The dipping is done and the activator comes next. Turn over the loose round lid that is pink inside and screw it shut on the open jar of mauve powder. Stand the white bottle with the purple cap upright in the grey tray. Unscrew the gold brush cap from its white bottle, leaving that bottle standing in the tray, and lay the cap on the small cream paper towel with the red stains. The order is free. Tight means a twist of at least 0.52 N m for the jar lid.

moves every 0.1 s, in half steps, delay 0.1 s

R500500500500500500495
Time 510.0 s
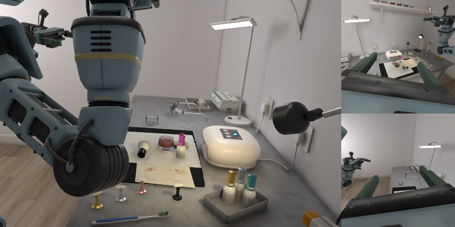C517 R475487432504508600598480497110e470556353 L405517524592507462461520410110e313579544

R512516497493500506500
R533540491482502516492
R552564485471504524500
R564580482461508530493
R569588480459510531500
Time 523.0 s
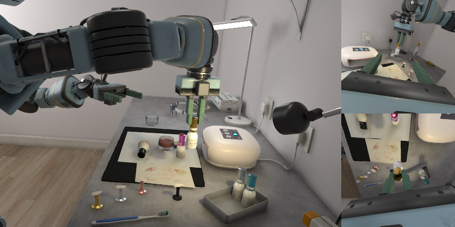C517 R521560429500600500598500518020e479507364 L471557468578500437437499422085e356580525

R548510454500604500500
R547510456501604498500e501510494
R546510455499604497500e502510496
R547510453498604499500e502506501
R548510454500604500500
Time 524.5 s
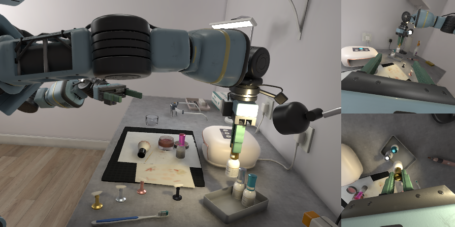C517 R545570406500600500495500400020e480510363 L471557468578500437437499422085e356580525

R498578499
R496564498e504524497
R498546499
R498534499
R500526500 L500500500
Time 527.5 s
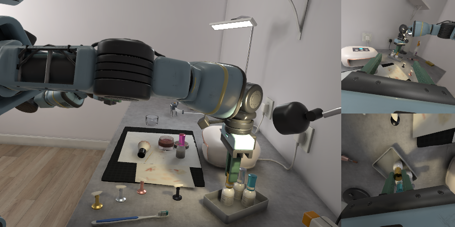C517 R545587406501600501491499600020e481518363 L471557468578500437437499422085e356579525

R499500497499500502514
hold
hold
hold
R500500500499500497500
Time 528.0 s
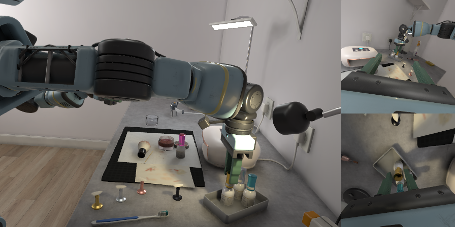C517 R545587406500600500491500600034e481518363 L471557468578500437437499422085e356579525

R502502501501500483500
R502504501504498469500
R501504503505498456500
R502504505506500445500
R502502505508500442500
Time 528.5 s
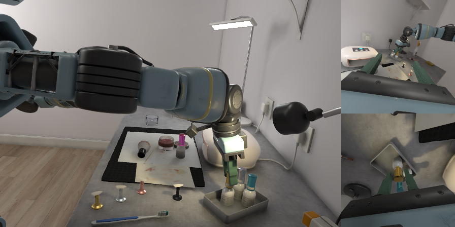C517 R546588406527596502491501600034e477521353 L471557468578500437437499422085e356579525

R502498505508498442500
R501498503507498444500
R501496503507500444500
R499496502505500452500
R499496502504498464500
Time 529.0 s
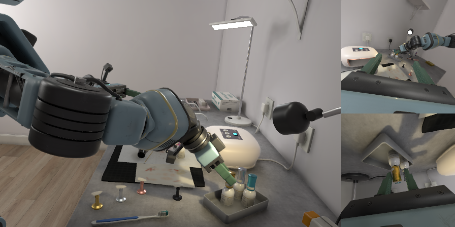C517 R546588406572569506491500600034e467531339 L471557468578500437437499422085e356579525

R500498500502498481500
R500500500501500494500
hold
hold
R508504493
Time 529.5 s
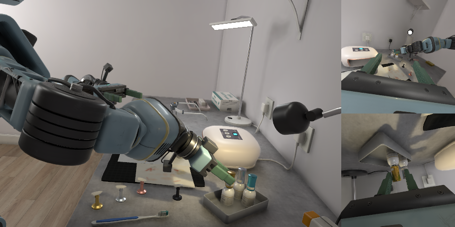C517 R546588406580559507491500600034e465533337 L471557468578500437437499422085e356579525

R510508487500500500466
R506508492
hold
hold
hold
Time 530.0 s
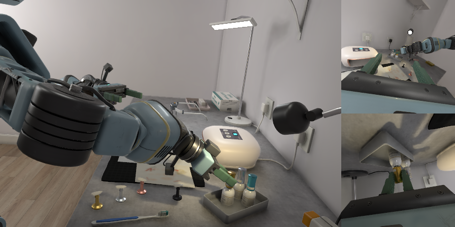C517 R547589405580559507491500600020e465533337 L471557468578500437437499422085e356579525

hold
hold
hold
hold
R500482500
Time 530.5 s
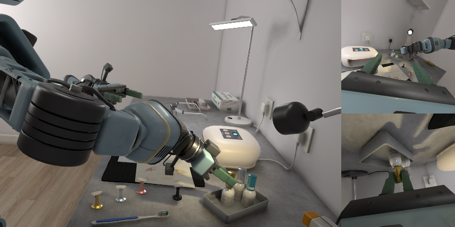C517 R547589405580559507491500600020e465533337 L471557468578500437437499422085e356579525

R502460501
R502448501
R500448500
R501452498
R503460499
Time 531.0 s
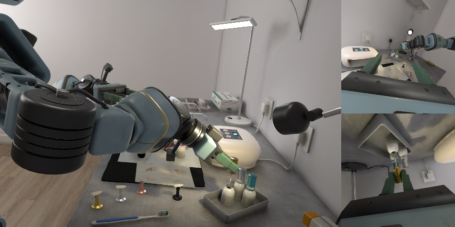C517 R547578404580559508491500600020e463535335 L471557468578500437437499422085e356579525

R502478501
R500492500499500497500
hold
R500502500
R499502502503504504500
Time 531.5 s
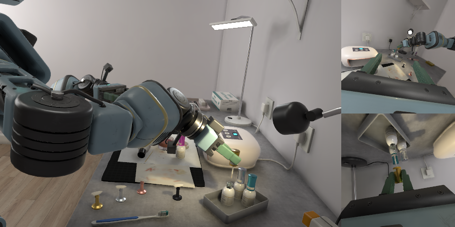C517 R547574404581558507491500600020e462535334 L471557468578500437437499422085e356579525

R488504507516518512500
R473506514530532521500
R463508518542544529500
R457508521550554535500
R453510524553556537500
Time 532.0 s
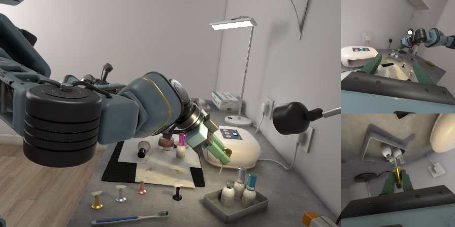C517 R540575408569573503526471592020e466532338 L471557468578500437437499422085e356579525

R452510526553556537500
R452510526553556538500
R453508529553556538500
R452508530553558537500
R451510532553556537500
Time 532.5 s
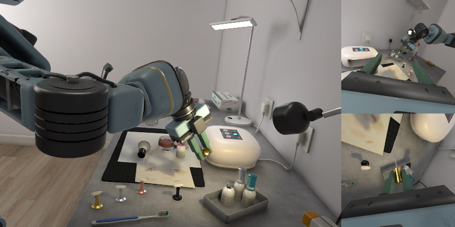C517 R526578416544588514578454542020e467531339 L471557468578500437437499422085e356579525

R448514535553556537500e489510486
R445518536553556537500
R441528541553556537500
R436536545553556537500
R434552546549550532500
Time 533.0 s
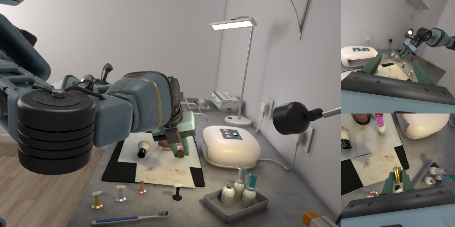C517 R511584427529587541595480475020e462537334 L471557468578500437437499422085e356579525

R438566541541540526500
R457572526525524517500e495502496
R479568512511510510500
R494550504
R500532500
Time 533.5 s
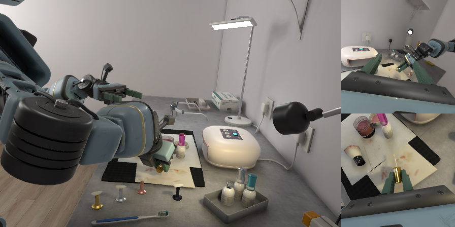C517 R502601433527581552589500454020e461538333 L471557468578500437437499422085e356580525

R501514498
hold
hold
R500502500
R500506500
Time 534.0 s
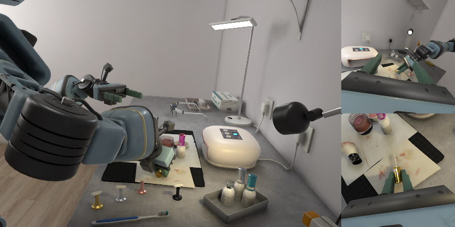C517 R502604433527581552589500454020e462537334 L471557468578500437437499422085e356580525

R500508500
R500510500
R500500500
hold
hold
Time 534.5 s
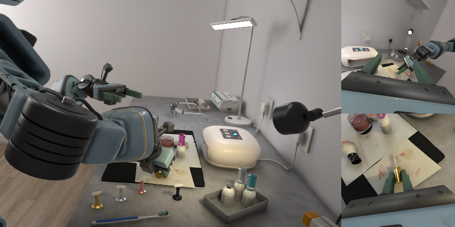C517 R502604433527581552589500454020e462537335 L471557468578500437437499422085e356580525

hold
hold
hold
R500500500500500500513
hold
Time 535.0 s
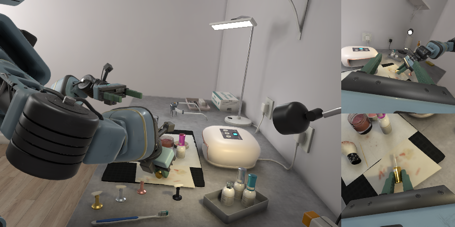C517 R502604433527581552589500454020e462537335 L471557468578500437437499422085e356580525

hold
hold
R500498500
R500478500500502500500
R503450499500504500500
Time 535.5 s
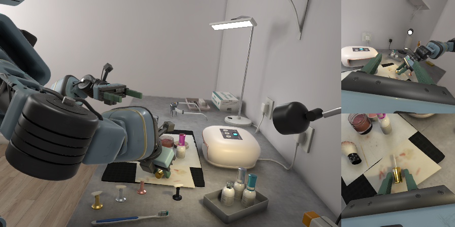C517 R502602433527581552588500453033e462537334 L471557468578500437437499422085e356580525

R504428500496512505500
R505416504490520511507
R510424525488528512500
R518440551485532513508
R525458569486530511500
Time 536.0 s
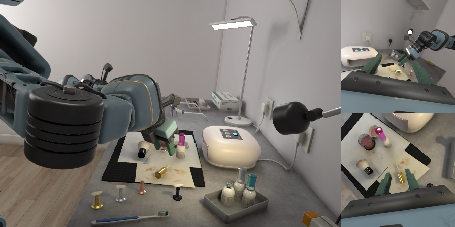C517 R503584437529586541579503439047e465534337 L471557468578500437437499422085e356580525

R529472578489528510508e563396614
R530480581489528508500e549412625
R528484582489528508505e536428625
R523486568491524505500e522454603
R518488551495516502500
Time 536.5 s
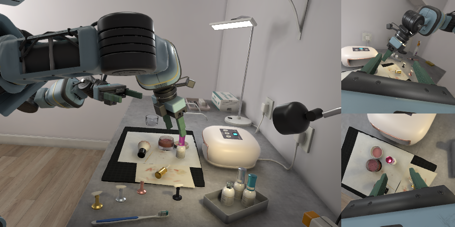C517 R511577459530593523559501419061e481508369 L471557468578500437437499422085e356580525

R509492527497508501500
R504496511
hold
R500500500500500500500
hold
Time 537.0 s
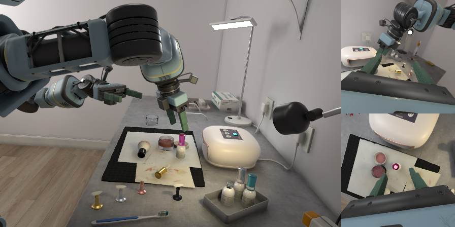C517 R512576464530593520555500416061e483504379 L471557468578500437437499422085e356580525

hold
R506524507500500500491
R511548514500500500482
R515556516
R515552516500500500494
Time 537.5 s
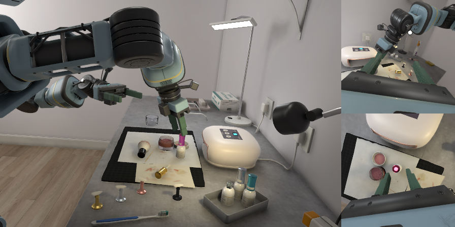C517 R514582466530593520554500416043e484505382 L471557468578500437437499422085e357580525

R515548511
R512540508
R507522503
R504508502
R500500500
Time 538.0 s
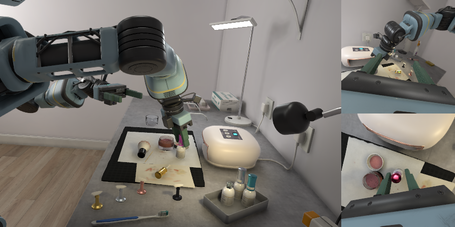C517 R517592469530593520554500416037e485509389 L471557468578500437437499422085e357580525

hold
hold
hold
R500500500500500500464
hold
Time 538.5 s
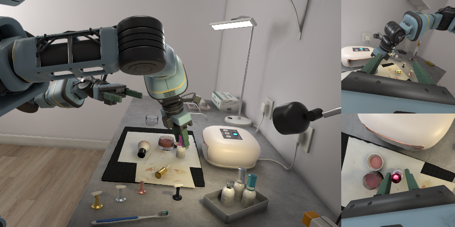C517 R517592469530593520554500416035e485509389 L471557468578500437437499422085e357580525

hold
hold
hold
hold
R502468501501512498500
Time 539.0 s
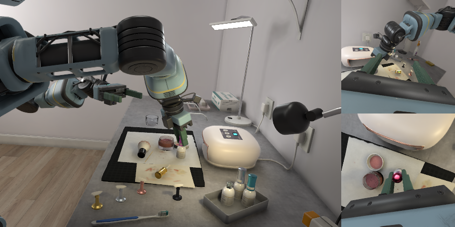C517 R517592469530593520554500416021e485509389 L471557468578500437437499422085e357580525

R503434499501524498500e494474495
R503410493500534500500e491466491
R507404481499544502500e488462492
R519418456500550500500e489470477
R529440425498552499500
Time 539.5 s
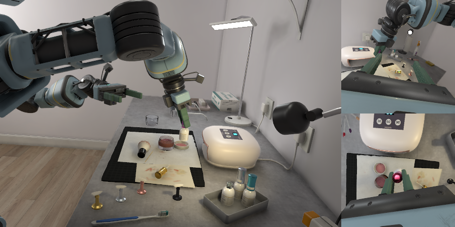C517 R518572466535593510527501404021e483502387 L471557468578500437437499422085e356580525

R534470405500548500500
R537494400500544500500
R537504398498540499500
R537504398498540499500
R536504396500540500500e491532440
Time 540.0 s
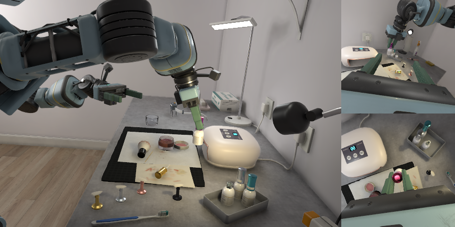C517 R528567439536593495484500401021e481502372 L471557468578500437437499422085e356580525

R538504396500540500500
R538504396500540500500
R537504398498540499500
R535504399498540499500
R536502402498540499500
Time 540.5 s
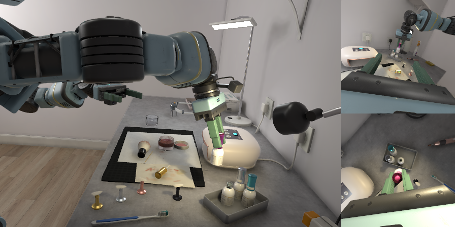C517 R538568410531593482448501415021e477510357 L471557468578500437437499422085e356580525

R529502416500534500500
R521502437500524500500
R512502466498514499500
R505500489
hold
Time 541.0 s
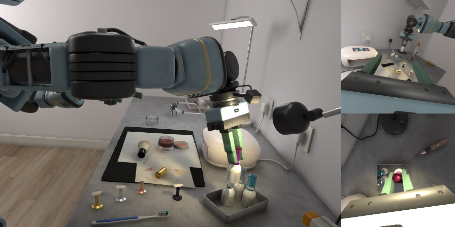C517 R544568393526593474429500429021e475515351 L471557468578500437437499422085e356580525

hold
hold
hold
hold
R499500502
